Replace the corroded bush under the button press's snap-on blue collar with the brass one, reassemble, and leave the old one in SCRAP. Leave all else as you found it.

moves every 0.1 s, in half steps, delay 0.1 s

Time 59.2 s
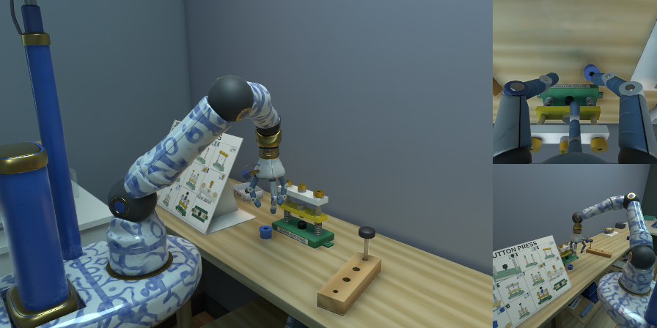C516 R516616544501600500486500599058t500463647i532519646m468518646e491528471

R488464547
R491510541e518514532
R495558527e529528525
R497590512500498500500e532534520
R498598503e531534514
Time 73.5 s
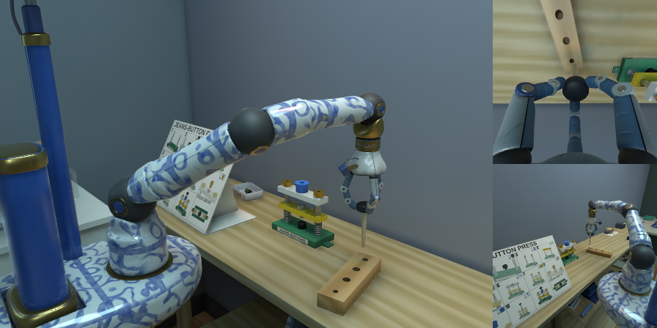C516 R573601501500600500487500599035t500476646i523513646m478513646e502545462

R459434574e488470535
R455442580e491476537
R453448584
R452452586
R451454587
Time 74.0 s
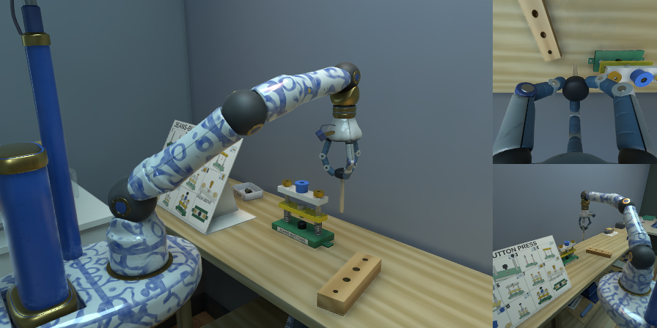C516 R562585521501600500487501599035t500476646i523513646m478513646e499537472

R452454586
R451456587
R452456586e494494555
R453462584
R455472580
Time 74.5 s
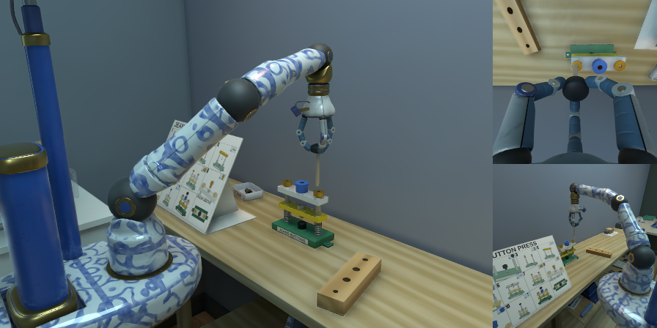C516 R549574544500600500487501599035t500476646i523513646m478513646e496532486

R461490567502498501500
R470508552
R482518529
R492520514
R496514502
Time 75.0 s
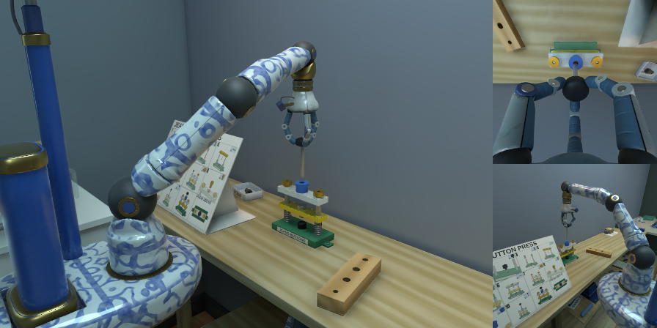C516 R541575558500600500486500599035t500476646i523513646m478513646e494532495

hold
hold
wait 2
R501506498
R500514500
R500518500
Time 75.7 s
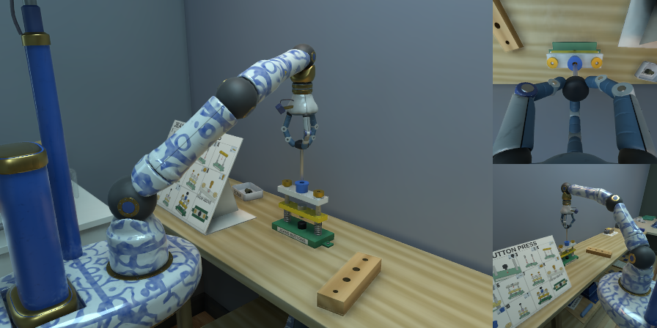C516 R541576558500600500486500599035t500476646i523513646m478513646e495532494

R498522499
R498526499
R500532500
R500536500e512510491
R500536500e512512488
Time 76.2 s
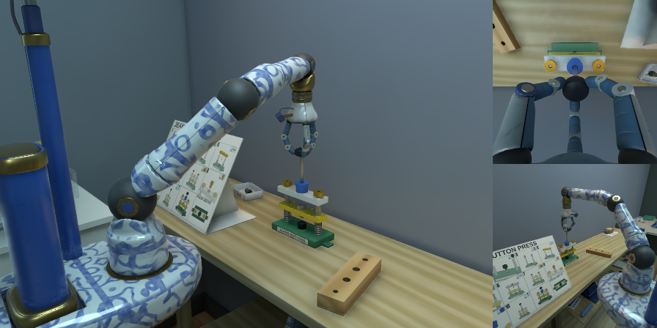C516 R541583558500600500486500599035t500476646i523513646m478513646e496533492

R498534499
R500532500
R500528500m518491491
R500526500
R498520499
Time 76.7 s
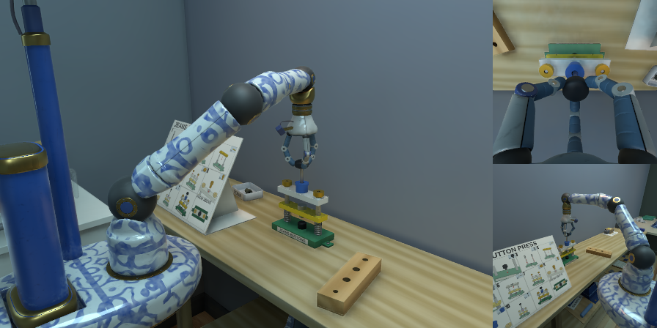C516 R541592558500600500486500599035t500476646i523513646m478513646e498535490

R500516500
R500510500
R500508500
hold
hold
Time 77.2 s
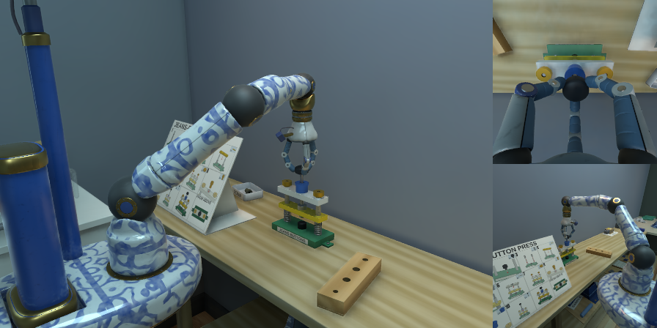C516 R541596558500600500486500599035t500476646i523513646m478513646e498536489

hold
R498500499t500507497i491495496m509495496
R498502499t500501500i499500500m501500500
Rt500499500i501500500m499500500
Rt500498500i501500500m499501500
Rt500498500i502501500m499501500
R500498500t500497500i502501500m498501500
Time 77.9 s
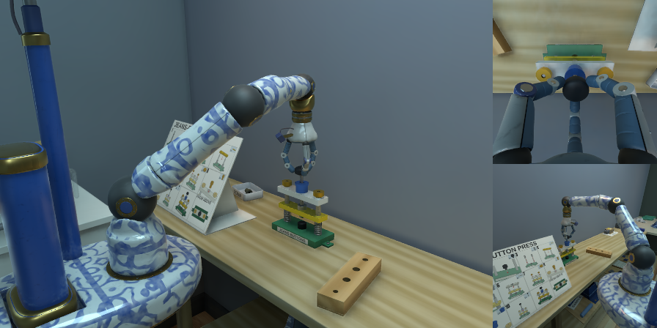C516 R541596558500600500486500599040t500473646i525514646m476514646e498536489

R500486500t500491500i508505500m492505500
R500468500t500487500i510506500m489506500
R495444497m491505500
R487426490i504502500e484480499
R467428473
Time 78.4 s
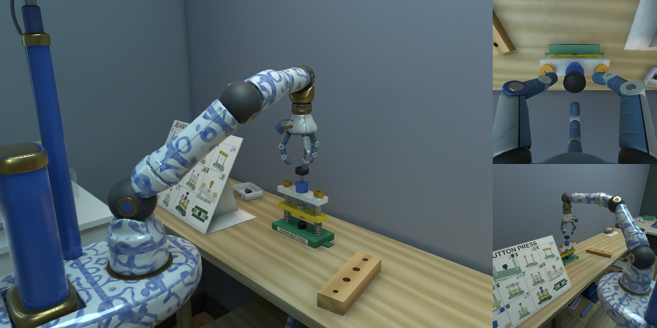C516 R541588557500600500486500599063t500461646i534520647m466520646e497534490

R451442458
R447458456
R453474462
R469494474
R481506486
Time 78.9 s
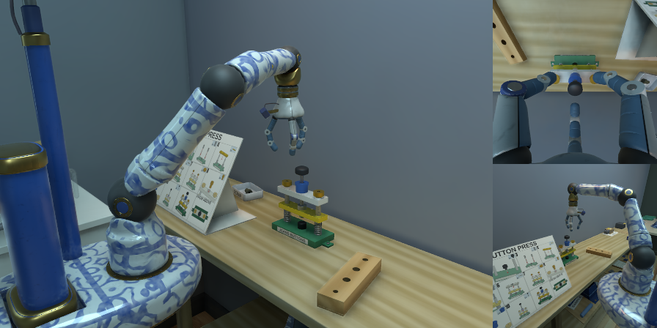C516 R529576548501600500486500599065t500460646i535520646m465521646e486523479

R491508495
hold
hold
hold
hold
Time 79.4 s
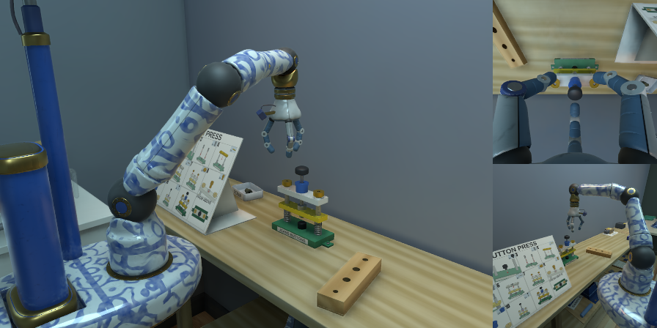C516 R528577547500600500486500599065t500460646i535520646m465521646e486523478

hold
hold
hold
hold
hold
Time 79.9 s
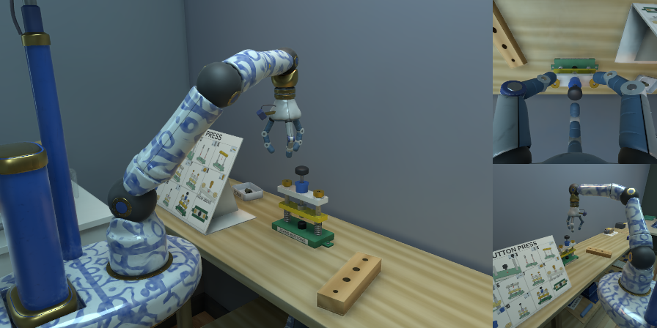C516 R528577547500600500486500599065t500460646i535520646m465521646e486523478

done
